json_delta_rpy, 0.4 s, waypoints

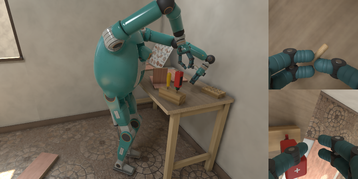R 442 11 1016, 37 -21 -91, 81 -41 42, 14, tips 0 -17 146, 12 15 147, -12 15 146. L 490 233 813, -47 -17 -87, 15 95 -27, 0, tips 0 10 129, 12 -7 130, -12 -5 129. Base. Camera 457 -1122 1325, -30 86 -41, 94 33 1

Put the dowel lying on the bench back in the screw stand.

{"right": {"position": {"x": -30.3, "y": 71.1, "z": -66.8}, "rotation": {"roll": -10.2, "pitch": -5.6, "yaw": 23.3}, "grip": 0.12, "thumb": {"thumb_x": 0.0, "thumb_y": -0.1, "thumb_z": 0.3}, "index": {"index_x": 0.0, "index_y": 0.5, "index_z": 0.1}, "middle": {"middle_x": 0.0, "middle_y": 0.3, "middle_z": 0.1}}, "left": {"position": {"x": -31.9, "y": -31.1, "z": 9.6}, "rotation": {"roll": 3.8, "pitch": 14.5, "yaw": 20.9}, "thumb": {"thumb_x": 0.0, "thumb_y": -1.1, "thumb_z": -1.2}, "index": {"index_x": 0.0, "index_y": 2.8, "index_z": -1.2}, "middle": {"middle_x": 0.0, "middle_y": 0.1, "middle_z": 0.1}}, "base": {"forward": 0.1, "left": 0.1, "turn_left": 0.0}}
